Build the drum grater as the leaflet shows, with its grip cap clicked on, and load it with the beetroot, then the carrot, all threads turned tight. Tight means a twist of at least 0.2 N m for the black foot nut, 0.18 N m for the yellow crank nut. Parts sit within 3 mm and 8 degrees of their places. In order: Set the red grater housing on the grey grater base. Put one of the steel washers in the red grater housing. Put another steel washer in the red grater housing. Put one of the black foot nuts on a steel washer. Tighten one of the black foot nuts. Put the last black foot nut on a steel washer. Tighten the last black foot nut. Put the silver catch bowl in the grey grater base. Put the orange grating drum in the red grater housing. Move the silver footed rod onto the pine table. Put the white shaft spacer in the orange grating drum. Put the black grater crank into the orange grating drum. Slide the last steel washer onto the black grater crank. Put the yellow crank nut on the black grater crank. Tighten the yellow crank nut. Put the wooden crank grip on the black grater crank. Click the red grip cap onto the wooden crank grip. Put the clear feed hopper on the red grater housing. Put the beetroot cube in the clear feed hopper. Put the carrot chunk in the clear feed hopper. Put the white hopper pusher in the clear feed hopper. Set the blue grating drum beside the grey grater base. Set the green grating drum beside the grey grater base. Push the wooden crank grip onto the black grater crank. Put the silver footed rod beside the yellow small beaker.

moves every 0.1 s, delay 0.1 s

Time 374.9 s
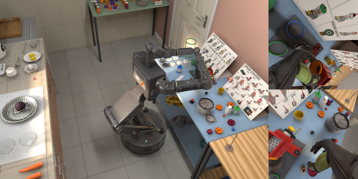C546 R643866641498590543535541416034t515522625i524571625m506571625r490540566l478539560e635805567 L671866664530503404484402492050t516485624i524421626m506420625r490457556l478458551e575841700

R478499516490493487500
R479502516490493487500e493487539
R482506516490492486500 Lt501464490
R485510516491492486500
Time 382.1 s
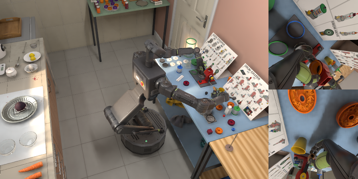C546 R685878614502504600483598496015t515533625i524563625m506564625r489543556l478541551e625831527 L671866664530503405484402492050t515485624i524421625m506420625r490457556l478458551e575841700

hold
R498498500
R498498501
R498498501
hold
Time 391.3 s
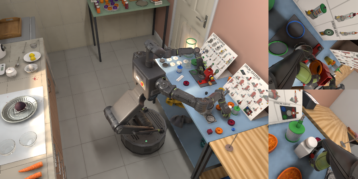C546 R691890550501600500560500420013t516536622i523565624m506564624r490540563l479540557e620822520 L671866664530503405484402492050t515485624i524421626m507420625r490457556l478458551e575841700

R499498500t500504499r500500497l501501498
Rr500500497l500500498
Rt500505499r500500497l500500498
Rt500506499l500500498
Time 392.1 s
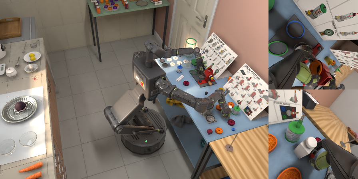C546 R691890550500600500560500420012t515536623i523564624m506563624r490541557l478542552e620822520 L671866664530503405484402492050t515485624i524421626m507420625r490457556l478458551e575841700

hold
Ri499496499r500502499
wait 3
R499496500
R499492500
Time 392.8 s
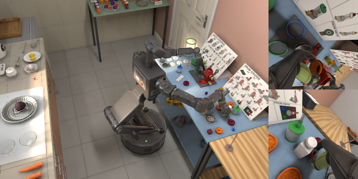C546 R691890550500600500560500420012t515536623i523564624m507563624r490543556l478542551e620822520 L671866664530503405484402492050t515485624i524421626m507420625r490457556l478458551e575841700

R498487500
R498485500
R499489501
hold
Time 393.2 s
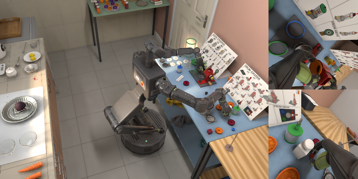C546 R691885550501600500560500420012t515536623i523564624m507563624r490543556l478542551e619821520 L671866664530503405484402492050t515485624i524421626m507420625r490457556l478458551e575841700

R499498500
hold
Rt501508498
hold
R498489500 Lt501464490
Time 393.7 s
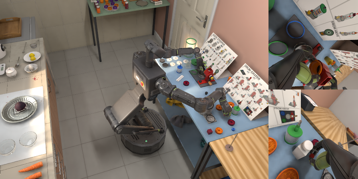C546 R691885550500600500560500420012t515536623i523564624m507563624r490543556l478542551e619821520 L671866664530503405484402492050t515485624i524421626m507420625r490457556l478458551e575841700

R499472500
R499456501
R499447501
R499444503501500501500
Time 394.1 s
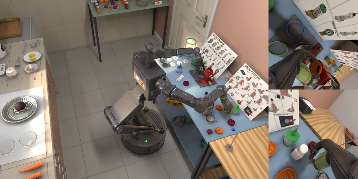C546 R691872550501600500560500420012t516536623i523564625m507563624r490543556l478542551e618818519 L671866664530503405484402492050t514485624i524421626m507420625r490457556l478458551e575841700

R499445508504501503500
R498453516508503506500
R497466523512504508500
R497479527515505509500
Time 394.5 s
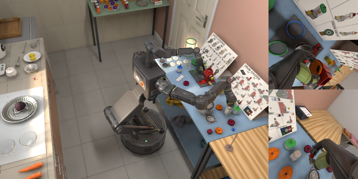C546 R690851555494599509557511419012t516536623i523564625m507563624r490543556l478542551e620812523 L671866664530503405484402492050t514485624i524421626m507420625r490457556l478458551e575841700

R497489528516506510500
R497495528516506510500
R497498528516505509500 Lt504464490
R497500528516505509500
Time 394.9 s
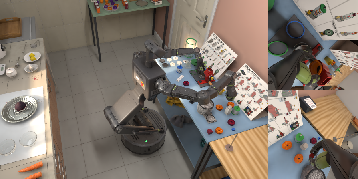C546 R689847568482593533547538420012t516536623i523564625m507563624r490543556l478542551e624810530 L671866664530503405484402492050t514485624i524421626m507420625r490457556l478458551e575841700

R497500528516505510500
R496500528516505510500e507500512
R496500527516506510500e505501510
R496500527516506509500
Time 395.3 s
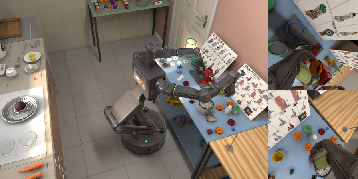C546 R687847581472579555533562429012t516536623i523564625m507563624r490543556l478542551e627810535 L671866664530503405484402492050t515485624i524421626m507420625r490457556l478458551e575841700

R496501528516505509500
R496501528516505510500t501509497i500496500m499495499
R495501528516506510500
R495501528516506509500
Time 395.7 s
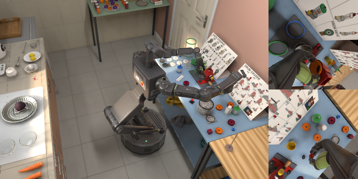C546 R686847594467558574517581444012t516537623i524564625m506563625r490543556l478542551e630813538 L671866664530503405484402492050t515485624i524421626m507420625r490457556l478458551e575841700

R495501529517505509500t501509497i499494498m500494498
R495502529517505510500
R495505529516505510500
R495510529516505509500
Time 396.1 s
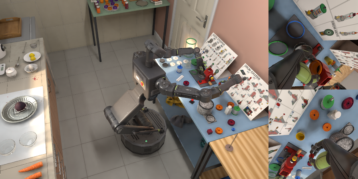C546 R684847607466533588500594465011t516537623i524563625m506562625r490543556l478542551e631819540 L671866664530503405484402492050t515485624i524421626m507420625r490457556l478458551e575841700

R495518529516506509500
R495530524513505508500
R496543516509503506500
R497552509505501503500e501522504
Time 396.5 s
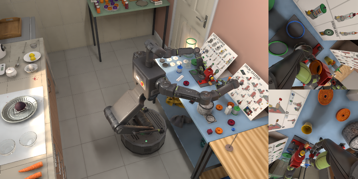C546 R683857619470510595486598485011t516536623i524563625m506562625r490543556l478542551e632829540 L671866664530503405484402492050t515485624i524421626m507420625r490457556l478458551e575841700

R498555503502501501500
R498542501
R498520500
hold
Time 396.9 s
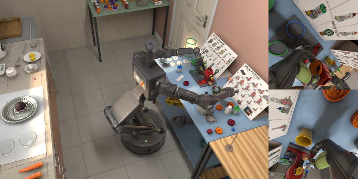C546 R682877620471506595483598489011t516537623i524563625m506562625r490543556l478542551e632835542 L671866664530503405484402492050t515485624i524421626m507420625r490457556l478458551e575841700

hold
R498498504496498498500
R497498508493496497500 L498499500t505464490
R496498510493496498500t500510497i499495499
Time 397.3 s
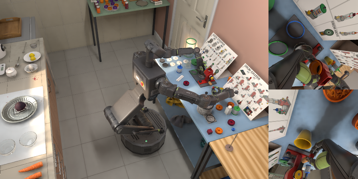C546 R682877621469510595485598485011t516536623i524563625m506562625r490543556l478542551e633834543 L671866664530503405484402492050t515485624i524421626m507420625r490457556l478458551e575841700

R496498509496498499500
R497498505498499499500
hold
hold
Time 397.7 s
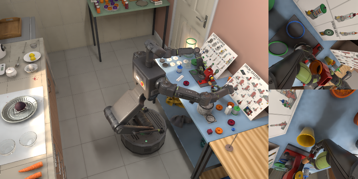C546 R681878624466516593488597479011t516537623i523563625m506562625r490543556l478542551e634833545 L671866664530503405484402492050t517485624i524421626m507421625r490457556l478458551e575841700

Lt501463490
hold
R497498503501501500500
R496497505501502500500
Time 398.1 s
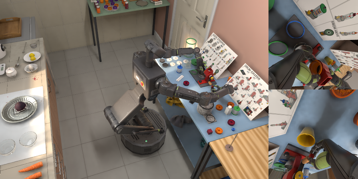C546 R681877624467515593487597479011t516537623i523563625m506562625r490543556l478542551e634833545 L671866664530503405484402492050t516485624i524421626m507420625r490457556l478458551e575841700

R496498505
R497498504
hold
hold
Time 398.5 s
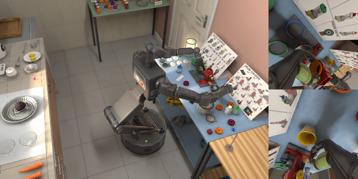C546 R680877626468515594487597480011t516537623i523563625m506562625r490543556l478542551e634833545 L671866664530503405484402492050t516485624i524421626m507420625r490457556l478458551e575841700

hold
R498498502
R497498503
R497498504
R498499503
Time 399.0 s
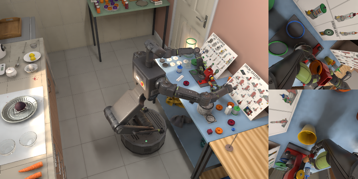C546 R680877627468515594487597480011t516537623i523564625m506562625r490543556l478542551e634833545 L671866664530503405484402492050t516485624i524421626m507420625r490457556l478458551e575841700

hold
Rt499510496
R498498501
hold
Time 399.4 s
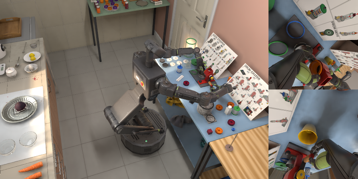C546 R680877627468515594487597480011t515537623i523564625m506563625r490543556l478542551e634833545 L671866664530503405484402492050t515485624i524421626m507420625r490457556l478458551e575841700

Rt500507498i500496499m500496499
Rt500502500i500499500m500498500
Rt500499500i500501500m500501500
Rt500497500i500503500m500503499
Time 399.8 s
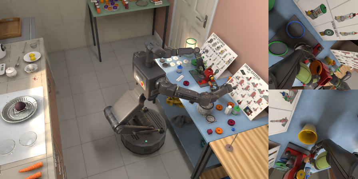C546 R680877627468515594487597480012t515536623i524564626m506563626r490543556l478542551e634833545 L671866664530503405484402492050t516485624i524421626m507420625r490457556l478458551e575841700

Rt500495500i500505500m500505499
Rt500491501i500506500m500505500r500498504l500498504
Rt500492501i500502500m500503501l500499503
Rr500498507l501498506
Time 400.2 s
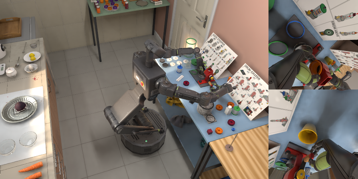C546 R680877627468515594487597480025t515529624i524570626m506569625r490542558l478540553e634833545 L671866664530503404484402492050t515485624i524421626m507420625r490457556l478458551e575841700

Rr500500504l500500503
Rt500498501r500500504l500500503
Rl500500502
Rt500499500r500499503
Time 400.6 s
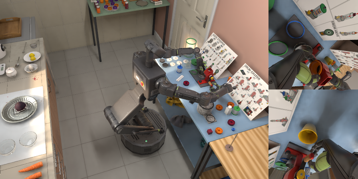C546 R680877627468515594487597480029t515525625i524569626m506569626r490541564l478540558e634833545 L671866664530503405484402492050t515485624i524421626m507420625r490457556l478458551e575841700

R499499499
R501499491l501500501
R503499483
R503499486
hold
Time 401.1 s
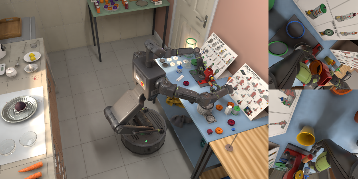C546 R681877623468515594487597480029t515525624i524569626m506569626r490540566l479540559e633833543 L671866664530503405484402492050t515485624i524421626m507420625r490457556l478458551e575841700

hold
hold
R497493500504502501500 Lt502458487i498521496m499521494
R495487499508503503500 Lt503455484i498523495m499523493
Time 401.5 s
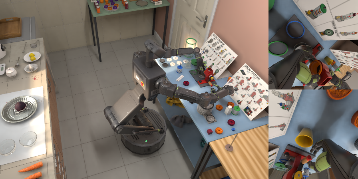C546 R681877622468514594487597481029t515525624i524569626m506569626r490540566l479540559e633833542 L671866664530503405484402492050t515485624i524421626m507420625r490457556l478458551e575841700

R494488502507503503500 Lt503454483m499524492
R495492506504501501500 Lt504454483i498523495
R496496508502500500500
R497498506
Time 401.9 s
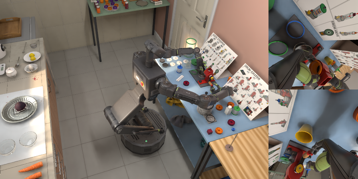C546 R680873624471505596483598490029t515525624i524569626m506569626r490540566l479540559e632834540 L671866664530503405484402492049t514485624i524421626m506420625r490457556l478458551e575841700

R497498505
R497498506
R496498508 L498499498
R496497509 L499499496
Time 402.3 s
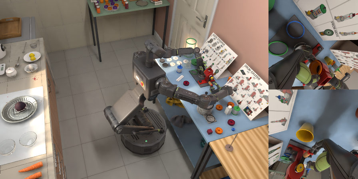C546 R679873624471505596483598489029t515525624i524569625m506569626r490540566l479540559e632834540 L671866664530503405484402492049t514485624i525422626m506420625r490457556l478458551e575841700

R496496510 L499500494
R495496512 L499500492e503496496
R494496514 L500500491
R494496515 L500499489t506453483i497522495m500523493
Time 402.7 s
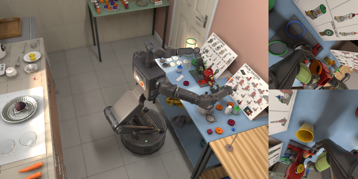C546 R679874625472507596483598488029t515525624i524569625m506569626r490540566l479540559e632834540 L671866664530503405484402492049t514486624i524422625m506421624r490457556l478458551e575840700

hold
hold
R494495514
hold
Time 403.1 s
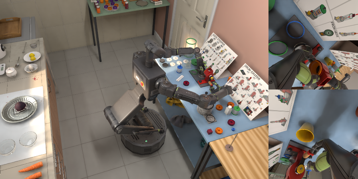C546 R679874625472508596484598487029t515525624i524569625m506569626r490540566l479540559e632834541 L671866664531504405484402491049t513486624i524423625m507421624r490457556l478458551e575840700

hold
R495495510 L498499493
R496495507 L497499496
R497496503i500499501 L497499498
R499497499 L497499500
R501498491
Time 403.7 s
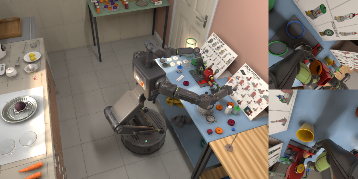C546 R679873625471506596483598489029t515525624i524569626m506569626r490540566l479540559e632834540 L671866664530503405484402492049t514486624i524422625m507421624r490457556l478458551e575840701

R503498483
R503499485
L498498500
hold
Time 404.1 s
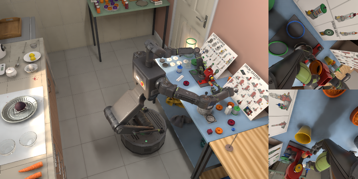C546 R681873620471505596483598490029t515525624i524568626m506569626r490540566l479540559e631835539 L671866664530503405484402492049t514486624i524422625m507421625r490457556l478458551e575840701

Ri500501499
R499500501t500501500i500500499m500499499
R500507505503499501500m500499500
R501514511506499501500
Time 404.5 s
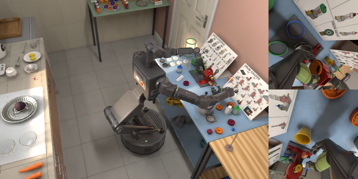C546 R681874620471504596483598490028t515525624i524568625m506569625r490540566l479540559e632836540 L671866664530503405484402492049t514486624i524422625m507421625r490457556l478458551e575840701

R500513515505499501500
R497507515503499501500
R496501513
R496499509e502498505
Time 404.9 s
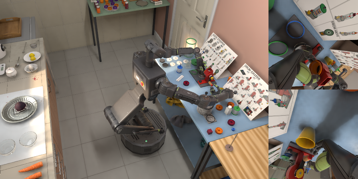C546 R681879626469497595481598496028t515526624i524568625m506568626r490540566l479540559e633839545 L671866664530503404484402492049t514486624i524422625m507421625r490457556l478458551e575840701

R497498505
R498498502 Lt504453484
hold
hold
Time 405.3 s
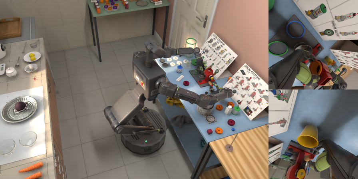C546 R680878628469497595481598496028t515526624i524568625m506568626r490540566l479540559e633838545 L671866664530503405484402492049t514486624i524422625m507421625r490457556l478458551e575840701

hold
hold
Rt500504500i500496500m500494499
hold
Rt500504500m500495500
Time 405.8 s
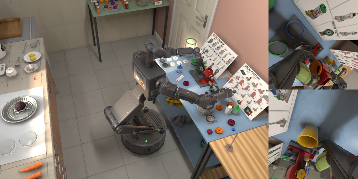C546 R680878628469498595481598496021t515528624i524565625m506564625r490540566l479540559e633838545 L671866664530503405484402492049t513486624i524422625m507421625r490457556l478458551e575840701

Rt500504500i500496500m500496500
Rt500504500m500496500
Rt500504500i500496500m500495500
Rt500502500i500496500m500498500
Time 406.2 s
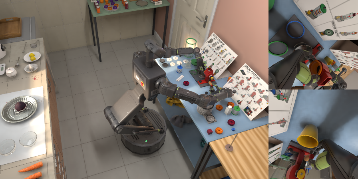C546 R680878628469498595481598496013t515532625i524561625m506559626r490540566l479540559e633838545 L671866664530503405484402492049t513486624i524422625m507421625r490457556l478458551e575840701

Rt500499500i500498500m500501500
Rt500503499i499500500m500499499r500500499
Rr500500498l500500499
Rt500504499m500497499l500500498
Ri500499499r500501498
Ri500498499
Rr499501499l500500499
hold
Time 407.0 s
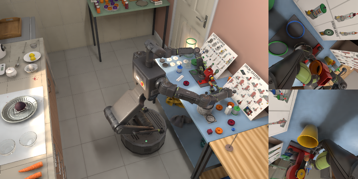C546 R680878628469498595481598496013t515532624i523561625m506559625r490541563l479540557e633838545 L671866664530503405484402492049t513486624i524422625m507421625r490457556l478458551e575840701

R499499499
R499499497
R500498497
hold
R499499499
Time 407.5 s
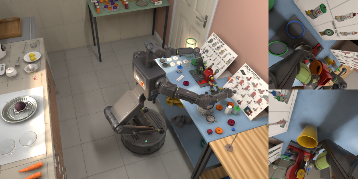C546 R680878627469497595481598496013t515532624i523561625m506559625r490541563l479540557e633838545 L671866664530503405484402492049t513485624i524422625m507420625r490457556l478458551e575840701

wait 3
Rt500502500i500499500m500499500
Rt499500500i500499500m500499500
Rt500498500i500502500m500502500
Rt500496500i500505500m500505500
Rt500493500i500508500m500510500r500500501l500500501
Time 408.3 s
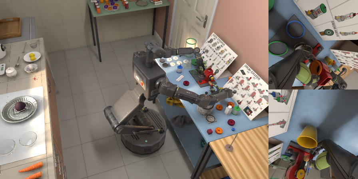C546 R681879627469498595481598496017t514530625i523563625m506561625r490541563l479540557e633838545 L671866664530503405484402492049t513485624i524422625m507420625r490457556l478458551e575840701

Rt500495500i500505500m500508500r500500502
Rl500500502
Lt506454484
Rt501500500r500499501
hold
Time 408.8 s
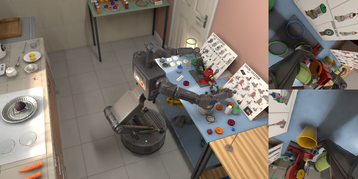C546 R681878627469498595481598496029t515525625i524568625m506569625r490540566l479539559e633838545 L671866664530503405484402492049t513485624i524422625m507420625r490457556l478458551e575840701

Rl501499501
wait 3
R503497492
R510496478
R511496475
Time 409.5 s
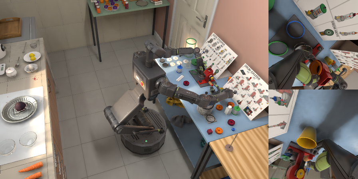C546 R683878623469498595481598496029t515525625i524568625m506569625r490540566l479539560e633838545 L671866664530503405484402492049t513485624i524422625m507420625r490457556l478458551e575840701

R505498486
hold
R498498501
hold
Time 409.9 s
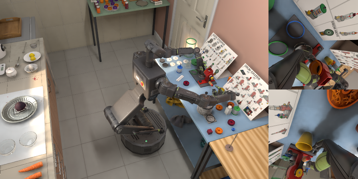C546 R685878619469497595481598496029t515525625i524568625m506569625r490540566l479539560e633839545 L671866664530503405484402492049t513485624i524422625m507420625r490457556l478458551e575840701

L498499500501500495500
L498499500504500487500
L497499500504500485500
hold
